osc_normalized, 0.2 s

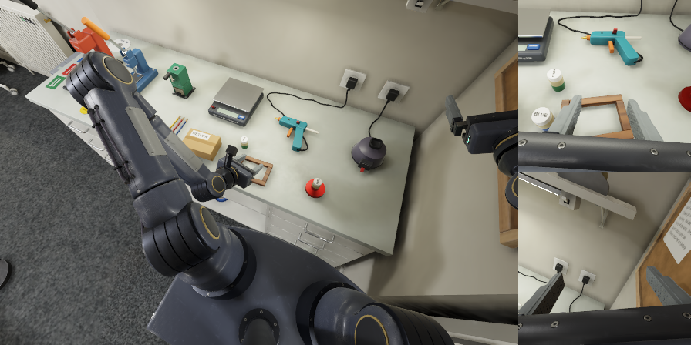R 497 -220 476, 97 16 -18, 22 -88 42, 110. L 386 222 105, 81 -14 -56, -17 -99 1, 60. Camera 31 28 778, 43 20 -88, 42 -91 0

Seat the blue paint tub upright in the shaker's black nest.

[0.000, 0.000, 0.000, 0.000, 0.000, 0.000, -1.00, -0.058, 0.270, -0.053, 0.004, 0.004, 0.073, -0.14]
